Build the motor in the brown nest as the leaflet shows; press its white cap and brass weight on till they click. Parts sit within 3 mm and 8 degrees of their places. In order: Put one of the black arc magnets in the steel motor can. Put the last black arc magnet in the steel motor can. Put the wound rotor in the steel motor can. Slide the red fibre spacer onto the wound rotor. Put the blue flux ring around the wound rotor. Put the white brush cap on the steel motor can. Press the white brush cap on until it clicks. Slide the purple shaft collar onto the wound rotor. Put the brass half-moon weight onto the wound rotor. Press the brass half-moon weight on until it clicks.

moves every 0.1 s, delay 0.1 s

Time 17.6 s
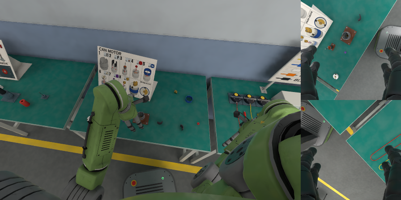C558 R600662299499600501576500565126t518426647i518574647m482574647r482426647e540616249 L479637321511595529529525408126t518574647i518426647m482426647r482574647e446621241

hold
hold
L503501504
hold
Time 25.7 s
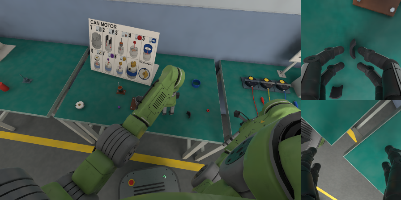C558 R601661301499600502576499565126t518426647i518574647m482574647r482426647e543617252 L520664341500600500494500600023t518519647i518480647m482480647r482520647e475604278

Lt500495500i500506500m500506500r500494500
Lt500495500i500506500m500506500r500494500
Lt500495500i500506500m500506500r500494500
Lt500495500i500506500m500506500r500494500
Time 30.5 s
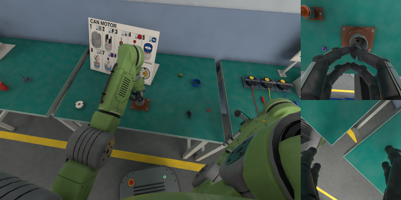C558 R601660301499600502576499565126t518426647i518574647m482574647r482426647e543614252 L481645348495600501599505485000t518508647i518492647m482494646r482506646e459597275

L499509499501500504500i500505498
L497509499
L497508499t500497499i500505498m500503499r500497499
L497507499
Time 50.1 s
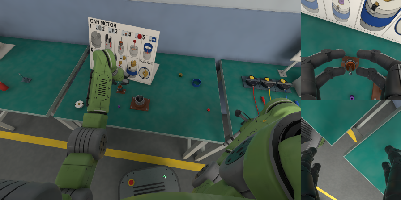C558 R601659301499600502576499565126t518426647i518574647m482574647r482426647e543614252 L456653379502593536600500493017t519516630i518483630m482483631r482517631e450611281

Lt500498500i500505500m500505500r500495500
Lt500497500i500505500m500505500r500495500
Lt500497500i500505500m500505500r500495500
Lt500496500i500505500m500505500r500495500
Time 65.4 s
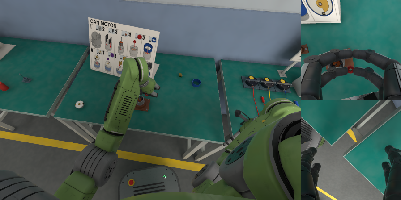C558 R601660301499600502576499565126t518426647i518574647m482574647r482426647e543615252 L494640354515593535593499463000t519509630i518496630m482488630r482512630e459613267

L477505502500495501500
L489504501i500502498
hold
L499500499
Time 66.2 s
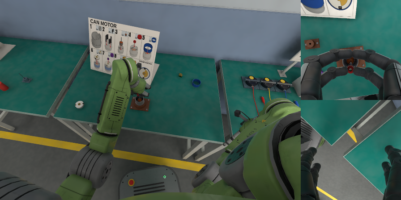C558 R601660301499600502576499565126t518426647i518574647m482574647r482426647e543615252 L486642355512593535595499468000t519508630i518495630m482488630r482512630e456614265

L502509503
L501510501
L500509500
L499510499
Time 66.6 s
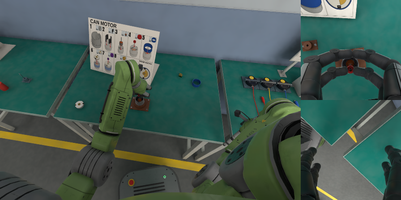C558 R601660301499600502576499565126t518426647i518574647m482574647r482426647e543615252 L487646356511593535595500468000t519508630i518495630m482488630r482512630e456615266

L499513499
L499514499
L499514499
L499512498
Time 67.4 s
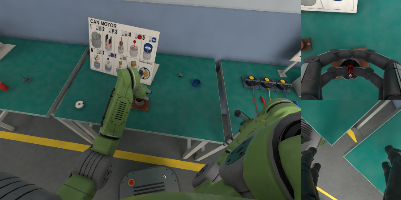C558 R601660301499600502576499565126t518426647i518574647m482574647r482426647e543615252 L487655356512593535595500468000t519508630i518495630m482488630r482512630e456618264

Li500502499
Lt500502500i500498500m500501499r500499499
Lt500508501i500490501m500497500r500503500
Lt500511500i500486500m500494500r500506500
Li500487500
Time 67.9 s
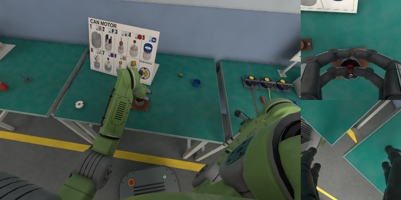C558 R601660301499600502576499565126t518426647i518574647m482574647r482426647e543615252 L487655356512593535595500468007t519513631i518490630m482487630r482513630e456618264

hold
Li500497500r500502500
hold
Lt500499500
L500499499i500501500
Lr500502500
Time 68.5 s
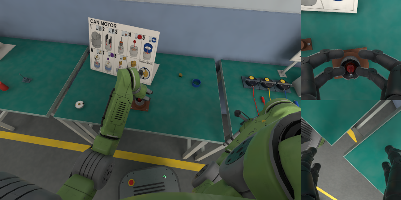C558 R601660301499600502576499565126t518426647i518574647m482574647r482426647e543615252 L487655356512593535595500468022t519519630i518481630m482482630r482517630e456618264

Lr500502500
R499499500t500503500i500498500m500498500r500503500 L500498499r500502501
R497497505502500498500t500508500i500492500m500492500r500508500 L500493499r500503501
R495495510503499497500t500512500i500488500m500488500r500512500 L500488499r500502501
R496496508t500510500i500489500m500489500r500511500 L499491499r500500501
Rt500508500i500489500m500489500r500511500 Lr500499500
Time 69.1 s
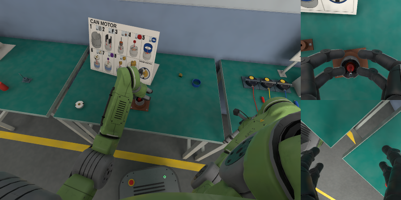C558 R600659303502600504576496565116t518434647i518566647m482566647r482434647e543615252 L487652356511593535595500468021t519519630i518481630m482482630r482520631e456617265

R498498504501500499500t500506500i500489500m500489500r500511500 L499497499t500504500i500496500m500496500r500503499
R491495519505499495500t500505500i500489500m500489500r500511500 L499489499t500509500i500491500m500490500r500509499
R484493536510498492500t500506500i500489500m500489500r500511500 L496482499500498500500t500513502i500487500m500487500r500512500
R480492548513497492500t500507500i500489500m500489500r500511500 L485480498498492498500
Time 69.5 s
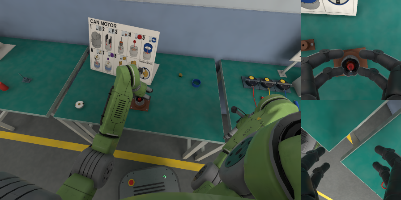C558 R599658307505600506575492566093t518444647i518552647m482552647r482448647e543617251 L487650356512593535595500468029t519523630i518478630m482478630r482522630e456617265

R499499499501500500500t500508500i500489500m500489500r500511500 L500500499500500500500
Rt500508500i500489500m500489500r500511500 Li500498500
Rt500509500i500495500m500495500r500505500 Lt499500499
Rt500509500i500495500m500495500r500505500
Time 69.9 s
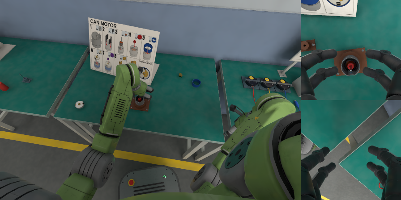C558 R599658308506600507575491565071t518453647i518540647m482540647r482461647e543617251 L487650356512593535595500468048t519532632i518468630m482468630r482531631e456616265

Rt500509500 Lt500499499
Rt500501499i500495499m500495499r500505499
Rt500505499i500489498m500489498r500510498
Rt500501500i500499500m500499500r500501500
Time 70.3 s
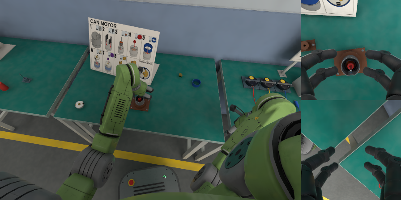C558 R599658308506600507575491565056t518462647i518535647m482535647r482466647e543617251 L487649356512593535595500468047t519532631i518468630m482468630r482531631e456616265

Rt500507499i500495499m500495499r500505499
Rt500502501i500505501m500505501r500495501e505517505
Rt500501500
hold
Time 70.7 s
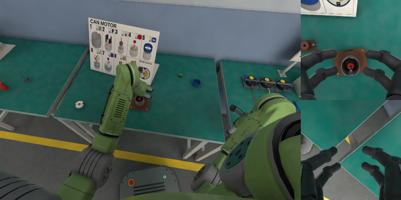C558 R599658308506600507575491565048t518467647i518531646m482531646r482469646e543617251 L487649356512593535595500468047t519532631i518468630m482468630r482531631e456616265

hold
Re508530509
Re508530509
Re508530509
Re509530508
Re509530508
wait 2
R501500502
R504499505
R509496509
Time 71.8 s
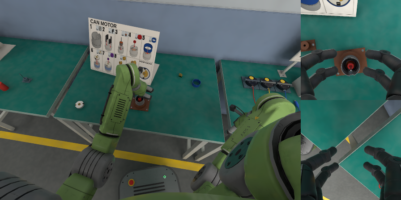C558 R599658309506600507575491565052t518466646i518534647m482534647r482466647e543617252 L487650356512593535595500468047t519532631i518468630m482468630r482531631e456616265

R512495511
R516494515500500500500
R518494518
R519494519
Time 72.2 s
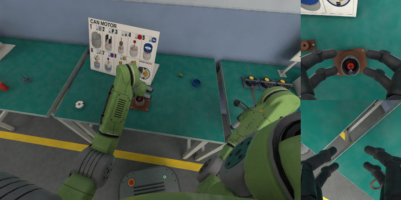C558 R605656314505600507575492565052t518466646i518534647m482534647r482466647e548617257 L487650356512593535595500468047t519532631i518468630m482468630r482531631e456616265

R517494517
R514495513
R509496509
R504497504
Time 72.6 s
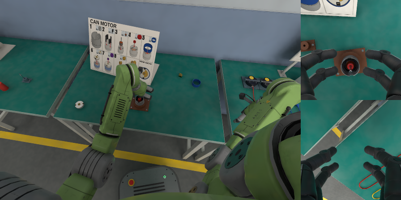C558 R612655321505600507575492565052t518466646i518534647m482534647r482466647e556615264 L487650356512593535595500468047t519532631i518468630m482468630r482531631e456616265

hold
hold
hold
hold
hold
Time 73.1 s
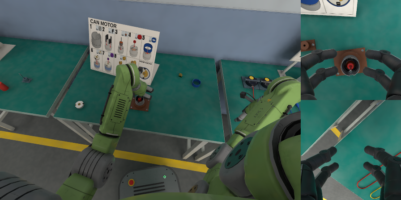C558 R612654321505600507575491565052t518466646i518534647m482534647r482466647e557615265 L487649356512593535595500468047t519532631i518468630m482468630r482531631e456616265

R499499498
hold
hold
hold
R495498505501498499500 L498493499
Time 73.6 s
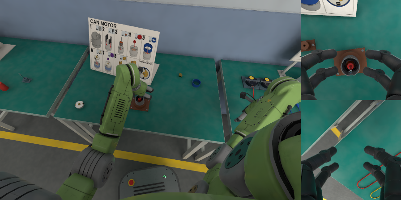C558 R612654321505600507575491565052t518466646i518534647m482534647r482466647e557615265 L487649356512593535595500468047t519532631i518468630m482468630r482531631e456616265

R490498513503496497500 L494486498499498499500
R481497524506492494500 L483479497498491498500
R474497533509489492500 L469477496496484496500
R469496542511487492500 L455481496495477495500
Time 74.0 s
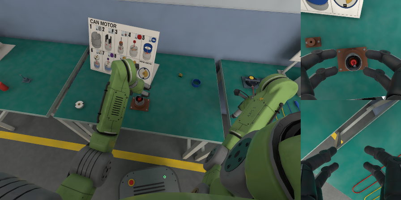C558 R607654329510599513569483570052t518466646i518534647m482534647r482466647e555617265 L482643356511593534597498476047t519532631i518468630m482468630r482531631e455615266

R466496547511486493500 L446488495496473495500
R465496549509485495500 L443494494498470495500
R465496549506484497500 L442498493499469495500
R466496550502484499500 L442501493500469495500
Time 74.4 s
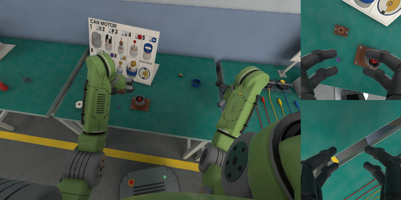C558 R595652349515595528552469580052t518466646i518534647m482534647r482466647e553622267 L461639354505594534598489514047t519532631i518468630m482468630r482531631e451613264

R466497550498485501500 L442504494500469496500
R467498552493485502500 L442507494499469495500
R467499551488485503500e505471559 L442509494497469494500e493504500
R469501549484485504500 L443513494494469494500
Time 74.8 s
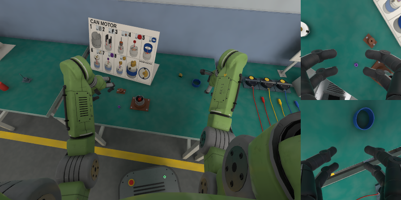C558 R581652370508597524534475591052t518466646i518534647m482534647r482466647e554619282 L437641352498594534582482554047t519532631i518468630m482468630r482531631e446615262

R473502543483487505500 L444515495491470494500
R480504530486491504500 L445519496488471493500
R488504518491494502500 L447522496485472493500
R495503507496497501500 L455526496485476494500
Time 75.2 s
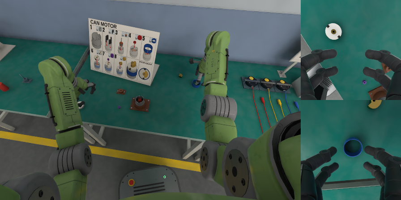C558 R571655384501600502520498598052t518466646i518534647m482534647r482466647e556605306 L414649350497598518550486585047t519532631i518468630m482468630r482531631e439615268

R498499501 L465527496486481496500
L479524497491489498500
L491517498496495499500
L499510499
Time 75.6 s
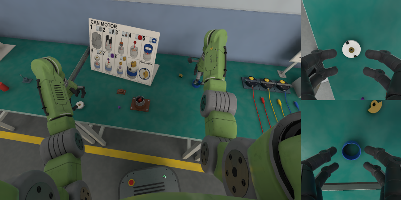C558 R570656386500600500518500598052t518466646i518534647m482534647r482466647e556603310 L402660349501600501528499596047t519532631i518468630m482468630r482531631e432612278

L501503499500500501500
hold
L500499499
hold
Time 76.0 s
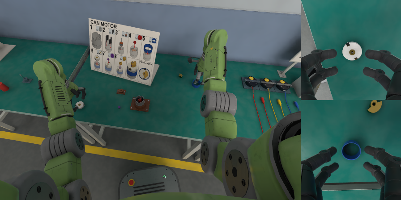C558 R570656386500600500518500598052t518466646i518534647m482534647r482466647e556603310 L402662349500600500528500596047t519532631i518468630m482468630r482531631e431613279

hold
R500504499
R501510499
R501515499
R501516499
R501514499
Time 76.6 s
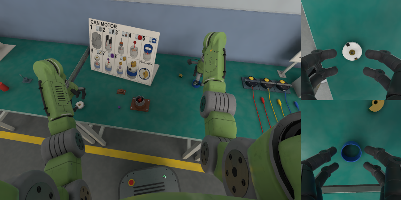C558 R570659386500600500518500598052t518466646i518534647m482534647r482466647e556605310 L402662349500600500528500596047t519532631i518468630m482468630r482531631e431613279

R501512499
R500510499
R500508499
R500505499
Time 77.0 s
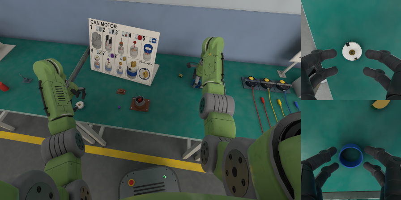C558 R571665386500600500518500598052t518466646i518534647m482534647r482466647e556607310 L402662349500600500528500596047t519532631i518468630m482468630r482531631e431613278

hold
hold
Rt500503500i500497500m500497500r500503500
Rt500505500i500495500m500495500r500505500
Ri500495500m500495500r500505500
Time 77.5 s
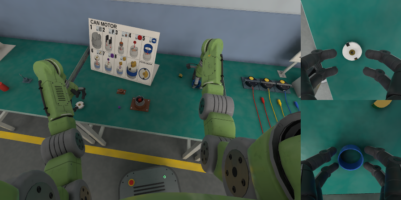C558 R571666386500600500518500598051t518466646i518534647m482534647r482466647e556608310 L402662349500600500528500596047t519532631i518468630m482468630r482531631e431613278

Rt500505500i500494500m500494500r500505500
Rt500505500i500494500m500494500r500506500
Rt500505500i500494500m500494500r500506500
Rt500505500i500494500m500494500r500506500
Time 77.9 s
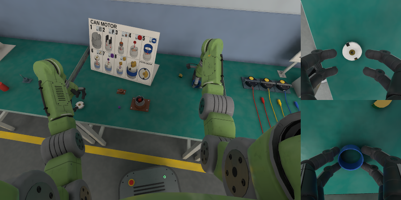C558 R571666386500600500518500598038t518473646i518527647m482527647r482472647e556608310 L402662349500600500528500596047t519532631i518468630m482468630r482531631e431613278

Rt500501500i500498499m500498499r500502499
Rt500504499i500493498m500493498r500507498
Rt500508497i500488496m500488496r500512496
Rt500510497i500486496m500486496r500514496
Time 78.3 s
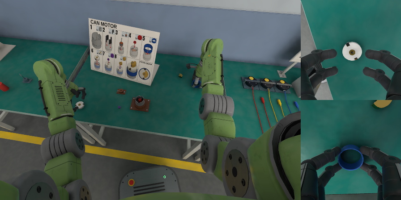C558 R571666386500600500518500598034t518475647i518525647m482524647r482475647e556608310 L402662349500600500528500596047t519532631i518468630m482468630r482531631e431613279

hold
hold
Ri500487496
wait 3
R500494499
R500488498
R497481497
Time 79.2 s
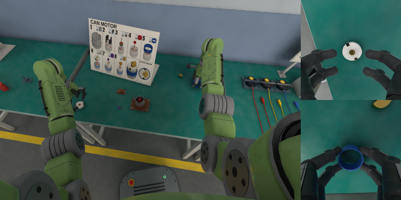C558 R571665386500600500518500598032t519476646i518524646m482524646r482476646e556608310 L402662349500600500528500596047t519532631i518468630m482468630r482531631e431613278

R491476495
R479470491
R467468485
R456470480
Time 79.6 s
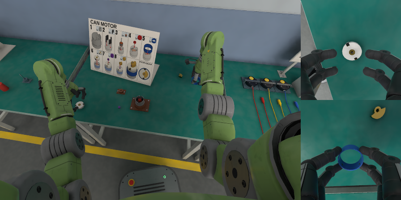C558 R565655383500600501518499598032t519476646i518524646m482524646r482476646e554606308 L402662349500600500528500596047t519532631i518468630m482468630r482531631e431613278

R450474478
R448479477
R447483477
R446486476
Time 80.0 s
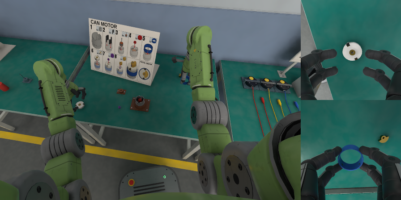C558 R545645375501600501518499598032t519476646i518524646m482524646r482476646e546604301 L402662349500600500528500596047t519532631i518468630m482468630r482531631e431613279

R446488476
R445489476
R445491476
R445492475
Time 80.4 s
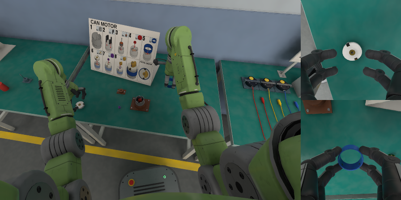C558 R523640366501600501518499598032t519476646i518524646m482524646r482476646e538604295 L402662349500600500528500596047t519532631i518468630m482468630r482531631e431613279

R445494475
R445496476499500501500
R447499476
R453502478
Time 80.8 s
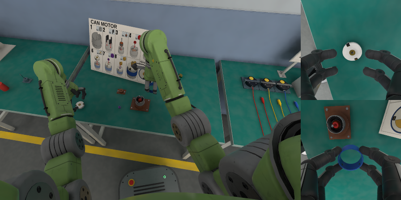C558 R500639357501600500518500598032t519476646i518524646m482524646r482476646e530603291 L402662349500600500528500596047t519532631i518468630m482468630r482531631e431613279

R461506482
R476515489
R491522495
R500523498
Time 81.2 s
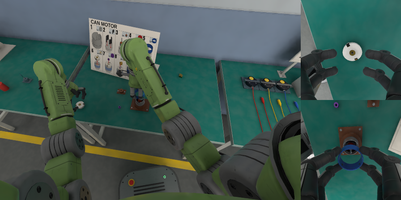C558 R486643351501600500518500598032t519476646i518524646m482524646r482476646e524607290 L402662349500600500528500596047t519532631i518468630m482468630r482531631e432613279

R502518499
R502509499
hold
R501499499
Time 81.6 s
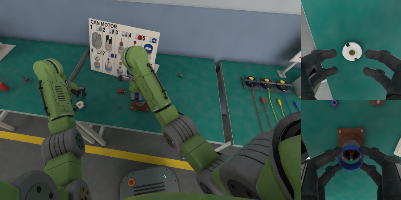C558 R486649351500600500518500598032t519476646i518524646m482524646r482476646e524613289 L402662349500600500528500596047t519532631i518468630m482468630r482531631e431613279

hold
hold
hold
R502500500
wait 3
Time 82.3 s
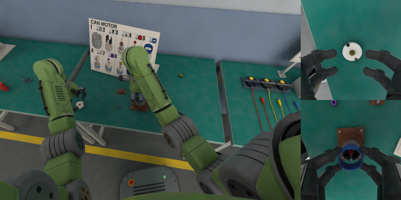C558 R486650351500600500518500598032t519476646i518524646m482524646r482476646e524613289 L402662349500600500528500596047t519532631i518468630m482468630r482531631e432613279

R502500498504500502500
R502501497507500504500
R502502495508500505500
R501501496508501505500
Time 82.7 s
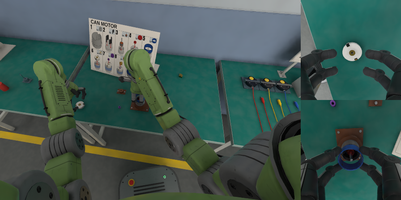C558 R486650351496600506518495598032t519476646i518524646m482524646r482476646e525617287 L402662349500600500528500596047t519532631i518468630m482468630r482531631e432613279

R501503498
R500503500502500501500
R499502502
R499501502499500500500
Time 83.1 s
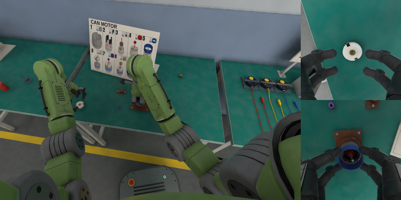C558 R486651351493599512519489598032t519476646i518524646m482524646r482476646e527622284 L402662349500600500528500596047t519532631i518468630m482468630r482531631e431613279

R500501502496500498500
R500502501493500496500
R500504501492500495500
R500506500493500496500
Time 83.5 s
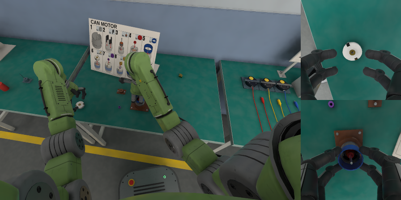C558 R486652351497600505519496598032t519476646i518524646m482524646r482476646e525620287 L402662349500600500528500596047t519532631i518468630m482468630r482531631e431613279

R500509500
R501511499
R501512498500500500500
R501510499
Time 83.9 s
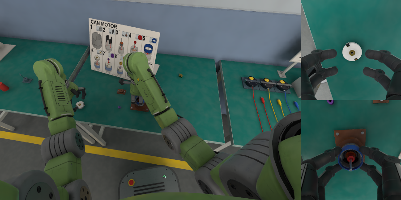C558 R486657351500600500519500598032t519476646i518524646m482524646r482476646e524619289 L402662349500600500528500596047t519532631i518468630m482468630r482531631e432613279

hold
hold
R501499499
hold
Rt499507498i501491497m501490497r501510497
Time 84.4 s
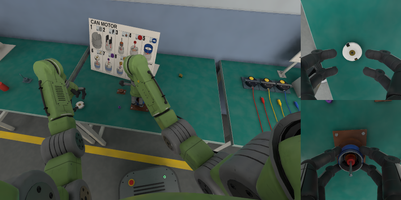C558 R485659351500600500519500598032t519476646i518524646m482524646r482476646e524620289 L402662349500600500528500596047t519532631i518468630m482468630r482531631e432613279

Rt500502499i500497499m500497499r500503499
Rt500499500i500501500m500501500r500499500
Rt500499500i500501500m500501500r500499500
Rt500498500i500502500m500502500r500498500
Rt500498500i500502500m500502500r500498500
Rt500494500i500506500m500507500r500494500
